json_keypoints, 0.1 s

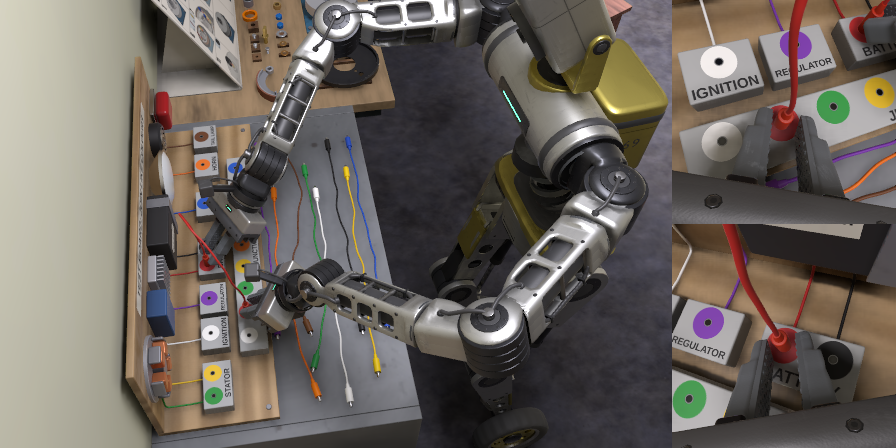R 651 -16 58, 61 26 -75, 38 -92 0, 19. L 599 113 58, 55 -38 -75, -57 -82 0, 19. Base. Camera 599 775 1174, -14 -58 -81, -97 24 -1
{"right": {"points": [577.7, -46.9, 148.0, 643.9, 2.0, 58.5, 658.9, -34.4, 58.4]}, "left": {"points": [533.4, 158.2, 147.7, 587.8, 96.8, 58.0, 610.3, 129.1, 58.2]}, "base": [0.0, 0.0, 0.000]}

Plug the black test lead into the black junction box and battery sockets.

{"right": {"points": [565.6, -51.9, 167.5, 630.0, -0.4, 77.4, 647.7, -42.2, 77.6]}, "left": {"points": [524.6, 164.3, 164.8, 577.4, 100.6, 75.0, 603.3, 137.9, 75.2]}, "base": [0.0, 0.1, 0.000]}
